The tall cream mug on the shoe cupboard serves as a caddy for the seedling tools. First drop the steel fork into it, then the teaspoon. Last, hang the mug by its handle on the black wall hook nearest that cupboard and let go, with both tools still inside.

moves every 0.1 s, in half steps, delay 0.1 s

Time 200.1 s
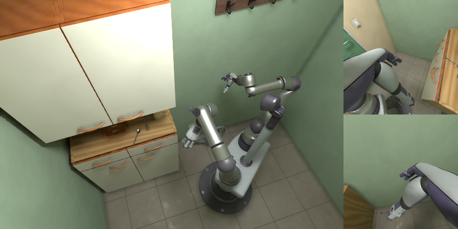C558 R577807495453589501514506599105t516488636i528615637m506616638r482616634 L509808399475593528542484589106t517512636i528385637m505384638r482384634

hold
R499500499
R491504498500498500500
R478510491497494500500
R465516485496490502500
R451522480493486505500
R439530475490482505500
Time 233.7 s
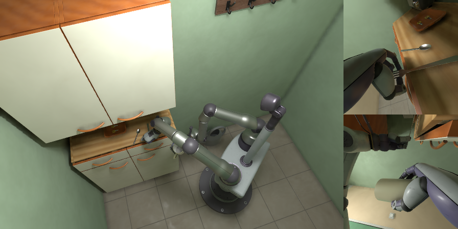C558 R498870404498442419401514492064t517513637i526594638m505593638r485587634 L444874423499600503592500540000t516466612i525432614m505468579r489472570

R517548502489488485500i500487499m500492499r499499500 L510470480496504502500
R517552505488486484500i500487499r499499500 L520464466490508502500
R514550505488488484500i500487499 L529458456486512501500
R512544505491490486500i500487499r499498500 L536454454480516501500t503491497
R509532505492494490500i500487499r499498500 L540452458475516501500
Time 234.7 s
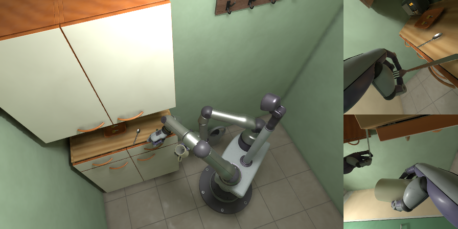C558 R504886406497431427408530476064t517513637i526594638m506593638r485587634 L459853405493596472598512518000t516466613i525432614m506468579r489472570

Ri500487499r499498500 L541462478469512502500
Ri500487499r499498500 L540464480472512501500
Ri500487499r499498500 L539462478472512501500
Ri500487499r499499500 L537462480469512502500
Ri500487499r499499499 L539464481470512503500
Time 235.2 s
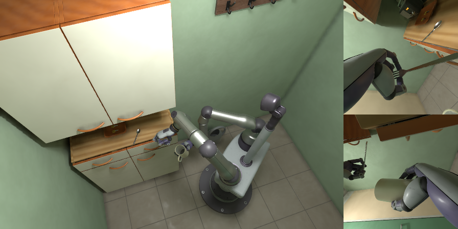C558 R504886406497431427408530476064t517513637i526594638m506593638r485587634 L470842398486585448598517502000t516466613i525432614m505468579r489472570

Ri500487499r499498499 L537466483470512503500
Ri500487499r499498500 L537466483470512503500
Ri500487499r499498500 L537472485469512502500
Ri500487499r499498500 L537478485469510502500
Rt503521497i500487499r499498500 L537486485470510500500
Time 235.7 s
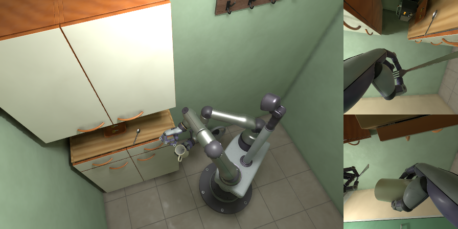C558 R504886406497431427408530476064t517513637i526594638m505593638r485587634 L480832392477567429597518485000t516466613i525432614m506468579r489472570

Ri500487500r499498500 L536492487473508500500
Ri500487500r499498500 L531498490479506500500
Rt502521497i500487499r499499500 L521502495486504498500
Ri500487499r499499500 L511502497491502498500
Ri500487499r499499500
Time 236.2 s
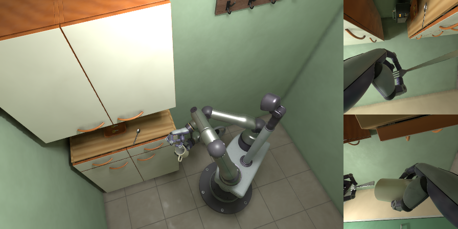C558 R504886406497431427408530476064t517513637i526594638m506593638r485587634 L488830389471550418596514474000t516466613i525432614m505468579r489472570

Ri500487499r499499500
Ri500487499r499499500
Rt501521497i500487499r499499500 L500500497
Ri500487499r499499500 L506508484
Ri500487499r499498500 L513518474
Ri500487499r499498500 L516538482
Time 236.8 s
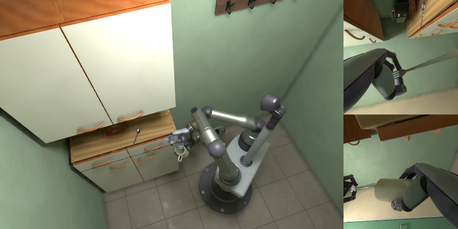C558 R504886406497431427408530476064t517513637i526594638m505593638r485587634 L489830387471549418596513474000t516466613i525432614m506468579r489472570

Ri500487499r499498500 L518558498
Ri500487499r499499500 L519570509
Ri500487499r499499500 L519570515
Ri500487500r499499499 L518566516
Ri500487500r499498499 L515560516
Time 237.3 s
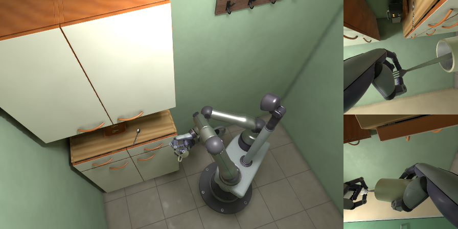C558 R504886406497431427408530476064t517513637i526594638m506593638r485587634 L494845387471549418596513474000t516466613i525432614m506468579r489472570

Ri500487499r499498500 L511548512
Ri500487499r499498500 L509538508
Ri500487499r499498500 L506526505
Ri500487499r499498500 L504518504
Ri500487499r499498500 L503508503
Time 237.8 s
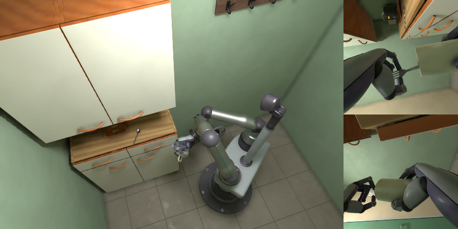C558 R504886406497431427408530476064t517513637i526594638m505593638r485587634 L497858389471549418596513474000t516466613i525432614m506468579r489472570

Ri500487499r499498500
Ri500487499r499499500 L500500500
Ri500487499r499499500
Ri500487499r499498500 Lt502493497i499509494
Ri500487499r499498500 Lt501498499i500503498
